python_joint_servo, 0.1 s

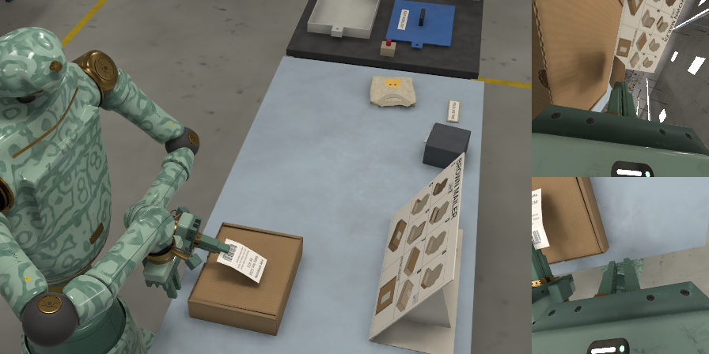R joints 87 35 -94 120 -136 99 52, 400 -103 163, 9 6 -99, 6 -100 -5, 13. L joints 41 24 -87 116 -1 -115 36, 452 65 134, 97 7 -25, 25 2 97, 0. Torso joints 358. Base. Camera 924 -978 1366, -25 71 -66, 95 32 -1
right.servo_j([1.524, 0.617, -1.635, 2.087, -2.370, 1.724, 0.908])
right.gripper.move(0.013)
left.servo_j([0.715, 0.410, -1.522, 2.016, -0.023, -2.006, 0.625])
left.gripper.move(0.000)
torso.move(0.358)
base.move(0.000, 0.000, 0.000)

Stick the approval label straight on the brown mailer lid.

right.servo_j([1.526, 0.534, -1.629, 1.912, -2.335, 1.703, 0.826])
right.gripper.move(0.016)
left.servo_j([0.724, 0.410, -1.544, 1.972, -0.062, -1.971, 0.650])
